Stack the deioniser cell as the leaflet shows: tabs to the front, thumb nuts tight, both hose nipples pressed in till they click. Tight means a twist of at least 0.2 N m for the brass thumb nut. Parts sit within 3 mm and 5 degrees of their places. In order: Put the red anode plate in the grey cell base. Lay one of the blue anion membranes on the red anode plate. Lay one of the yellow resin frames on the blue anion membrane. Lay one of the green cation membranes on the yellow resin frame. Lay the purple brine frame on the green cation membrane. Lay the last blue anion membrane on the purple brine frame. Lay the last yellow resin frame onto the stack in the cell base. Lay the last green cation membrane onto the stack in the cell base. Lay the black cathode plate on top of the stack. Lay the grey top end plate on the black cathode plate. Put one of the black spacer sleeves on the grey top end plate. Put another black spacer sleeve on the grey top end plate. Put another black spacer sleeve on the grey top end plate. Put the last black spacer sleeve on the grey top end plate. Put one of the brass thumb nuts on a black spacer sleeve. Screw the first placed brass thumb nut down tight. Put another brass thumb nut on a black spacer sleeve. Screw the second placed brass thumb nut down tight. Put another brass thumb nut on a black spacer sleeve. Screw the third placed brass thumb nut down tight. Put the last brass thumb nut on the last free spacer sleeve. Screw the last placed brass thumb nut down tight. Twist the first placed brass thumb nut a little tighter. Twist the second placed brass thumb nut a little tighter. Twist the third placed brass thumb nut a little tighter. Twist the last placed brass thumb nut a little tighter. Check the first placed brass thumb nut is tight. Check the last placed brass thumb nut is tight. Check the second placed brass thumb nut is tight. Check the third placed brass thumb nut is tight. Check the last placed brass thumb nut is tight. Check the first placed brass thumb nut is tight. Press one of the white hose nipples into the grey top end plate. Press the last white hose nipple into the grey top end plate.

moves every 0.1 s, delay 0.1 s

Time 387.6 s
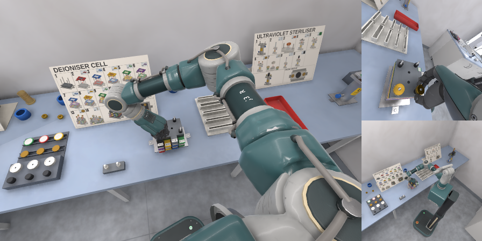C555 R478646336500600500596500471021t515525625i524560626m506561626r490540566l478539559e527566336 E473555

R499500498500557500500t502523493i499492497m499492496r500500497
R500499498500560501500t503523493i498491497m499490496l501501497
R500499498500560501500t503522493i498490497m499489496r500500497e536509499
R500499498500560501500i498490496m500489495r500500497l501500498
R499500498500559501500l500500498e545503496
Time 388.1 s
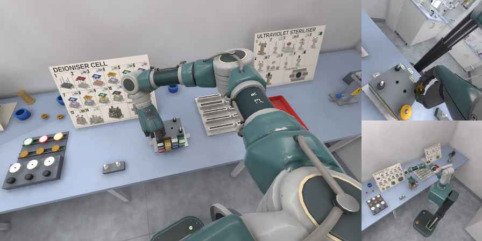C555 R478646336501600500529500404017t515529624i523560625m506561625r490540562l479540556e541570336 E473555

R500500498500560501500r500500497l500500498
R500500498501560501500
R500500499501560501500r500501497l500501498e553497487
R500499499501558501500
R500499499501557501500e541488487
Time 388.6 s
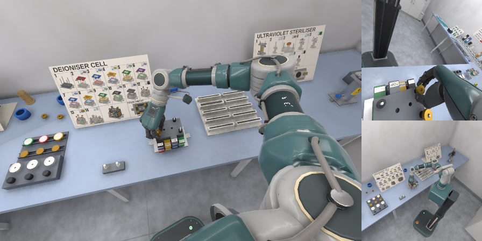C555 R477646336501600500433501426017t515529624i524560625m506562625r490541559l479540553e565570331 E473555

R500500499501549501500r500501498l500501498e529484491
R500499499501539501500
R500499499501533501500
R500499499501528501500r499501499
R500499498501517501500
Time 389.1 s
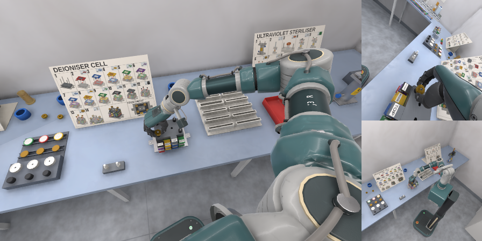C555 R477646336501600499400501491017t515530624i524560625m506562625r490542556l478542551e575564328 E473555

hold
Rt502518494i498491497m499490495r500501500
Rt503521493i498490497m499488495
R500499499500500500500t502519494i498491497m499489496
Rt501509498i499496499m500495498
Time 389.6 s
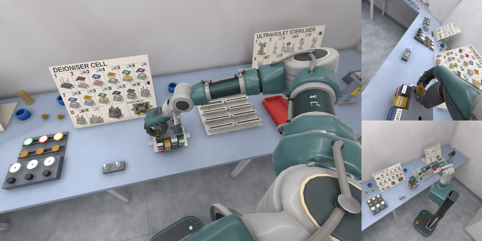C555 R477646336500600500400500501017t515530624i524560625m506562625r490543556l478542551e575564328 E473555

R499499499500499500500t500499500i500500499m501500500r500499500
Rt500499500i500501500m501501500
R500499498501498500500t500498500i500501500m500502500
R500500498501489499500t500498500i500502500m500502500
R500500498500478499500t500496500i500503500m500504500
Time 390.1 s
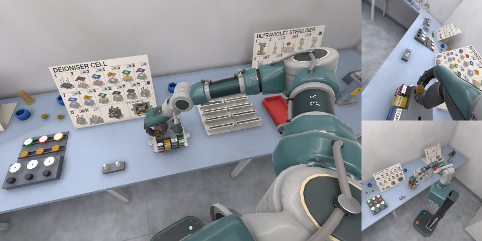C555 R477646336500600500400500498021t515527624i524563625m506564626r490542556l478542551e575563328 E473555

R499500499500470499500t500497500i500506500m500505500r500500503l500499504e491514502
R499500498500464500500i500506500r500499504l500499503
R500500498500456500500i500504500r500498507l501498506
R500499498500449500500i500501500r500499505l500499503
R499499498500446500500r500499504l500500503
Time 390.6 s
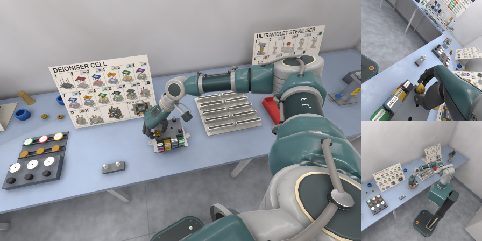C555 R477646336500600500419500441031t515524624i524570625m506569626r490540562l478540556e566570331 E473555

R499499498500445499500r500500502l500500502e454504513
R500500498500445499500r500500502
R500500499500445499500r500500502
R501500499500446498500l501500501e451497507
R500499499501446498500e455489505
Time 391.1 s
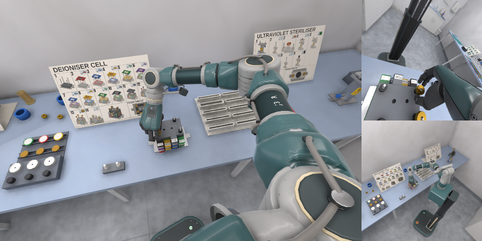C555 R478646336499600499499499400031t515524624i524569625m506570626r490540566l478540558e544572335 E473555

R500499500502446499500
R500500500501445499500e464490501
R501500500501445499500
R500499501502449499500
R500500500502457499500
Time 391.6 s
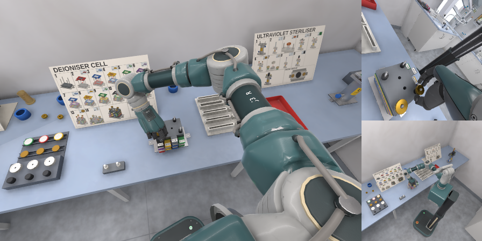C555 R478646336499600499580500440031t515524624i524569625m506570626r490540566l479540559e529567336 E473555

R500499500501468499500e489492500
R500499499501479499500
R499500500501488500500
R499500499
hold
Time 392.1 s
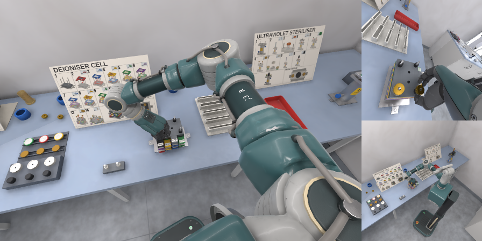C555 R478646337500600500598500478031t515524624i524569625m506570626r490540566l479540559e526565336 E473555

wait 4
R500500499
hold
R501500499
hold
R500499499
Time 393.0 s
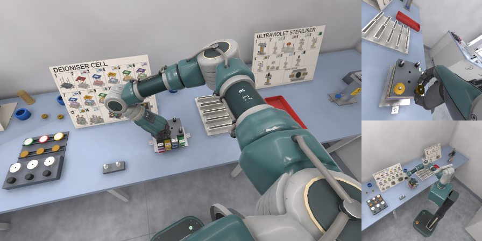C555 R479646336500600500598500478031t515524624i524569625m506570626r490540566l479540559e526565336 E473555

hold
Rt500505500i500495500m500494500
hold
R500500498500501500500i500495500m500494500
R500500498500502500500t500499500i500495500m500494500
Ri500495500m500494500
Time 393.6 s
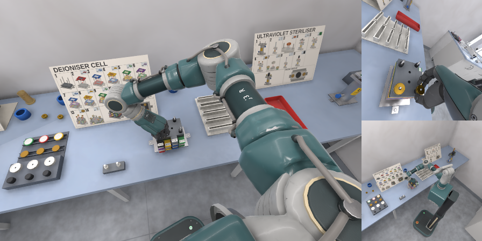C555 R478646336500600500597500477022t515527625i524564625m506563626r490540566l479540559e526565336 E473555

R501499498500502500500i500495500m500497500
R500499498500512500500i500495500m500500499
R499500498500533500500t500502500i500499500m500498499e505506500
R499500499500551500500t501511498i499496499m500494498r500500499
R499500498500559500500t502519495i498492497m500490496r500500497l500500497
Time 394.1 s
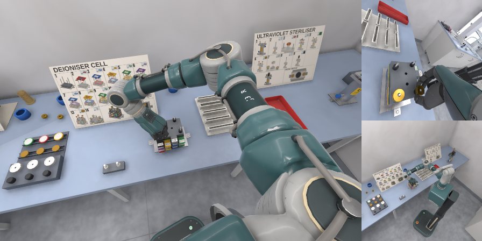C555 R479646336500600500581500441020t515526625i524560626m506560626r490540566l479540559e529566336 E473555

R500500498500560501500t503525492i498489495m499487494e530510500
R500500498500560501500r500500497
R500500499500560501500t503524492i498489496m499487494r500500497l501500498
R500500499500560501500r500500497l501501498e548504495
R500500499501560501500m500486494r500500497l501501498
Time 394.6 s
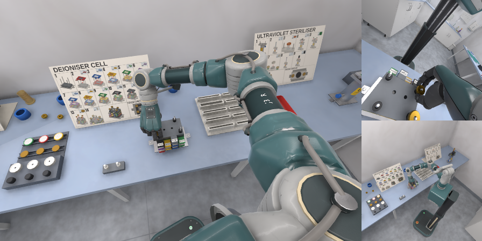C555 R478646336500600500491500400017t514528624i524559625m506560626r490540561l479540555e548570335 E473555

R500500499501560501500t504523493r500500497l500500498e551497490
R500500500500560501500
R500500501500559501500r500501497l500500498
R500500501501554501500e537487488
R501500500501545501500e524481493
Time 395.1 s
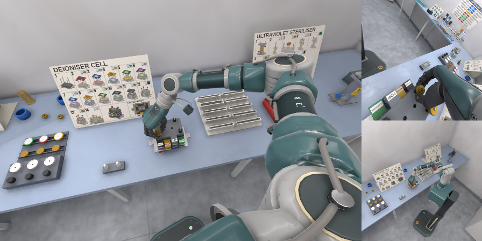C555 R477646336501600499411500454017t515528624i524559625m508561626r490541557l479540552e570567330 E473555

R501500500501536501500m498484493r499501499l500501499
R501500500501532500500
R501500499501525500500
Rt504522493r500502499
R501500499
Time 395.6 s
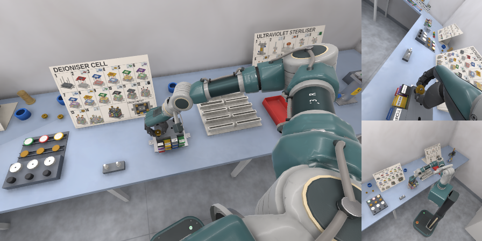C555 R477646336500600499400500500017t515528624i524559626m507560626r490541557l478541551e574562329 E473555

R501500499501500500500
hold
hold
R500500498500500500500
hold
hold
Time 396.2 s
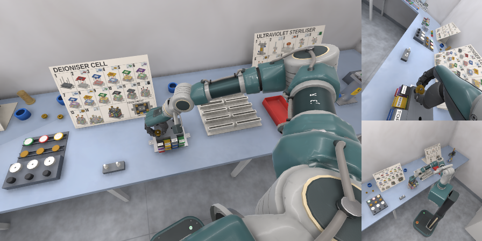C555 R477646336499600499400499502017t516528624i524559625m507560626r490543556l478541551e575562328 E473555

hold
R499499498500500500500
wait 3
R500500498m498485493
R501500499501499499500t502511497i499495498m499493497
R501500499501498499500t500499500i500501500m501500500
R501500499501497499500m501501500
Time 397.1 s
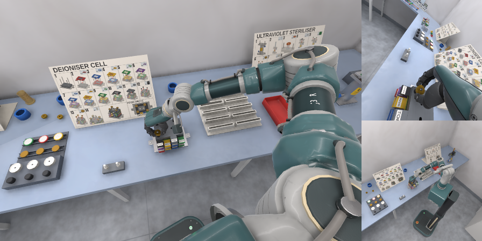C555 R477646336500600499400500501018t516528624i525559626m507560626r490543556l478541551e575562328 E473555

R501500499501496499500t500498500i500501500m500501500
R501500499501487499500t500498500i500501500m500502500
R501500499500477499500t500497500i500502500m500503500e494506502
R500500498500471500500t500496500i500508499m500509499r500499502l500499503
R500501497500465500500t500498500i499508499m499509498r500498506
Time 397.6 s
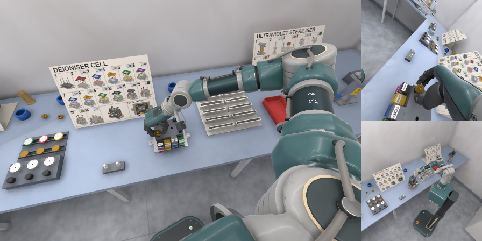C555 R478646337501600500402501479026t516524624i525564626m508565627r490543556l478541551e572564329 E473555

R500500497500457500500t500501500i498507499m499505499r500499504l501497504
R499499498500450499500i499501500m499500500r500499503l501499505
R499499498500447499500r500498504e460510512
R499499498500446499500t499501500m500498500
R500499499500446499500i500499500r500499503l500500502e452502511
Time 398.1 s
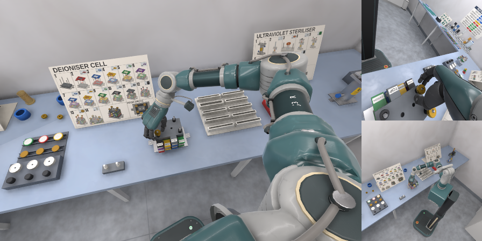C555 R478646336500600500446500416031t516524624i524570625m506570626r490540563l479539558e557569333 E473555

R500499499500446499500r500500502
R500499499500445499500e453497506
R500500499501445499500r500501501
R500499500501445499500e459494502
R501500499501446499500
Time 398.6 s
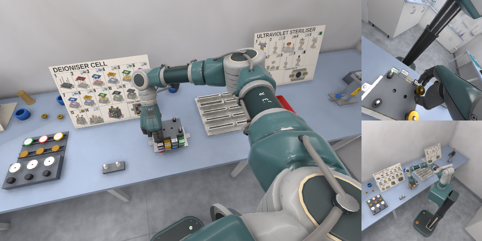C555 R478646336499600499536499407030t515525624i524569625m507569625r490540566l479539559e536569336 E473555

R500499500502446499500e471491500
R500500500502449499500
R500499500502457499500
R500499500501468499500e488492500
R500499500501479499500
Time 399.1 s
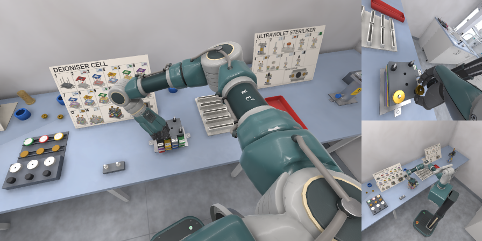C555 R479646336500600499593500463030t515524625i524569625m507569625r490540566l479539559e527565336 E473555

R499500500501487499500
hold
hold
hold
R500499499500501500500t500505500i500496500m500495500
hold
